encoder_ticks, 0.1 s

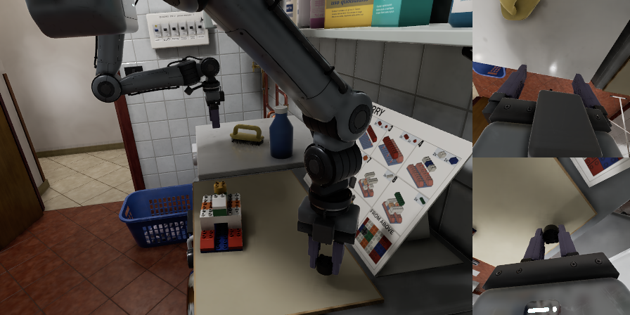R joints 69 59 -116 77 -44 -1 -122, 415 -479 61, 0 0 -100, 79 -61 0, 30. L joints -24 0 2 124 2 -100 -4, 294 259 137, 0 0 -100, 0 -100 0, 94. Torso joints 642. Base. Camera 205 -878 474, 13 91 -40, 98 -17 -7
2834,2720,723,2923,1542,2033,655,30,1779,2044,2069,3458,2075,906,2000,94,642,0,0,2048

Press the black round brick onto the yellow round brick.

2878,2770,728,3056,1492,1976,667,0,1779,2044,2069,3459,2075,906,2000,94,642,0,0,2048
